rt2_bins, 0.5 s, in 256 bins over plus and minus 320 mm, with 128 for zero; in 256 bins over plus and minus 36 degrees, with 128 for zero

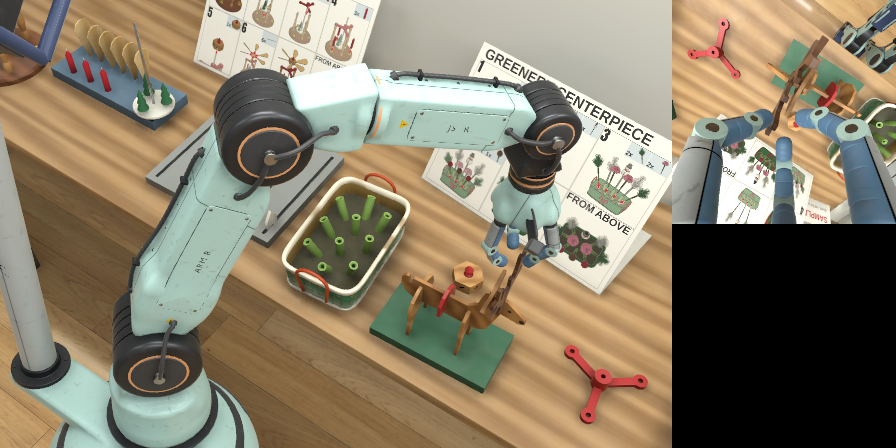R 354 -357 268, -3 -6 -100, 0 100 -6, 26, tips 0 -21 146, 18 11 147, -18 11 147. Base. Camera -354 -501 1161, 53 34 -78, 55 -84 0

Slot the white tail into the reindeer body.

0 129 168 148 130 127 128 208 128 128 128 128 128 128 128 128 128 128 128 128
